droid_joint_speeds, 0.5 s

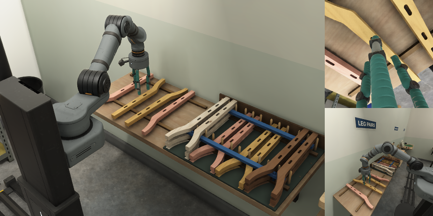R joints -13 -11 57 76 -14 56 9, 623 225 83, -1 0 -100, 0 -100 0, 58. Torso joints 784. Base. Camera -530 -1069 1159, 58 58 -57, 68 -73 -5

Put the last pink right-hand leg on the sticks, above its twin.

[-0.01, 0.00, 0.01, -0.01, -0.01, 0.01, 0.01, 0.55, 0.000, 0.000, 0.074, 0.000]
